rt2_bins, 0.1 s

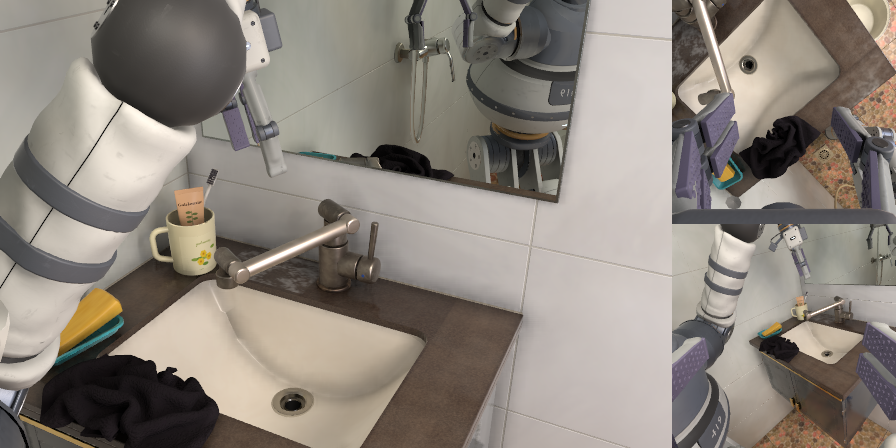R 292 -86 1125, -10 99 -7, 97 8 -21, 120. L 320 453 1092, 22 2 -97, 7 -100 -1, 83. Camera 176 -236 1353, 28 85 -45, 95 -31 0

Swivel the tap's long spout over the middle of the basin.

0 128 128 128 128 128 128 0 130 141 116 130 119 132 96
